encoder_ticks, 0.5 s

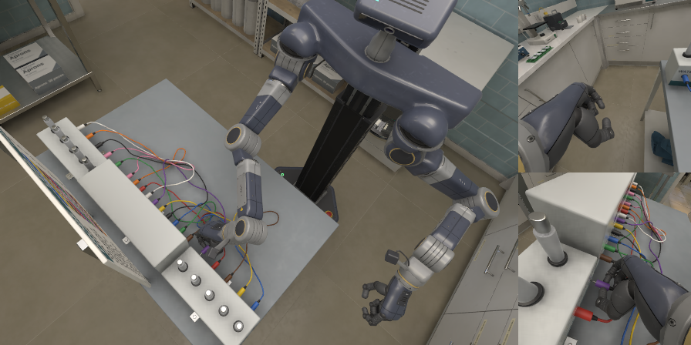R joints -13 66 -52 43 12 -102 139, 633 -25 45, 36 13 -92, 0 -99 -14, 3, tips 19 34 106, 19 58 108, 7 45 63, -10 43 56, -22 41 51. L joints 102 68 -83 113 61 -62 52, 442 404 130, 24 -35 -91, -82 -57 0, 10, tips 17 -29 106, 18 -65 108, 7 -44 74, -10 -41 66, -21 -39 60. Torso joints 576. Base. Camera 742 178 982, -40 -26 -88, -68 72 10
1898,2795,1454,2534,2186,883,3632,3,19,34,106,19,58,108,7,45,63,-10,43,56,-22,41,51,3205,2822,1103,3334,2747,1343,2645,10,17,-29,106,18,-65,108,7,-44,74,-10,-41,66,-21,-39,60,576,0,0,2048

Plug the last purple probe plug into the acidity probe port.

1881,2812,1461,2486,2188,900,3632,0,20,42,102,20,49,103,7,45,63,-10,42,56,-21,41,51,3203,2822,1103,3333,2747,1343,2645,10,17,-29,107,18,-65,108,7,-44,74,-10,-41,66,-21,-39,60,576,0,0,2048
